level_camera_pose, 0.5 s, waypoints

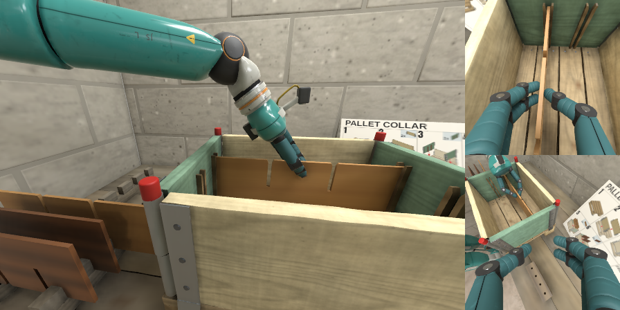R 454 -21 183, -52 74 42, 62 0 78, 34, tips 0 -26 145, 12 25 147, -12 25 147. L 132 131 284, 60 80 -1, -11 7 -99, 4, tips 0 10 145, 12 -11 147, -12 -11 147. Base. Head 3 20. Camera 1077, 0 34 94, 100 0 0
R614495296448574542562500578034t500500500i500500500m500500500 L533533321560580499489507401004t500500500i500500500m500500500 B500500500 E500500

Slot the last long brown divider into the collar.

Rt500499501 L533533321560580499489507401025t500511501i500490500m500490499 E499500
